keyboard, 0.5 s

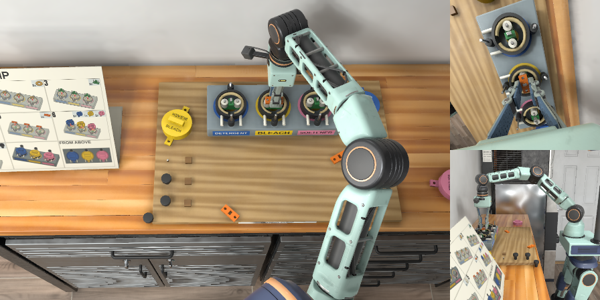R 140 1126 670, 0 100 0, 0 0 100, 19. Base. Camera 1239, 1 91 42, 100 -1 0

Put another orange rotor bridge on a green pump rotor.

> r4 z12
